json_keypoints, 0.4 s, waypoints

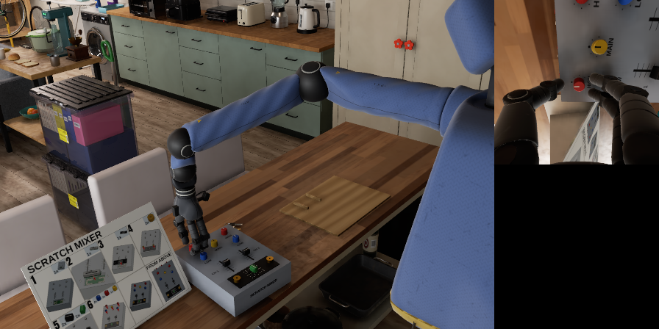R 858 155 105, -1 1 -100, -99 15 1, 44, tips 0 -34 176, 15 32 178, -15 33 178. Base. Camera -265 1044 1087, 62 -64 -45, -73 -68 -5
{"arm": {"points": [859.3, 153.4, 225.0, 889.9, 150.0, 104.8, 826.9, 159.4, 105.3], "thumb": [0.0, -33.6, 176.4], "index": [15.2, 32.1, 177.8], "middle": [-15.2, 33.0, 177.8]}, "base": [0.0, 0.0, 0.000]}

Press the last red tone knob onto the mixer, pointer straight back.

{"arm": {"points": [847.5, 148.7, 263.3, 899.1, 145.6, 143.9, 799.6, 160.3, 142.9], "thumb": [0.0, -52.6, 176.4], "index": [15.2, 51.5, 177.3], "middle": [-15.2, 51.7, 177.7]}, "base": [-0.1, 0.0, 0.000]}
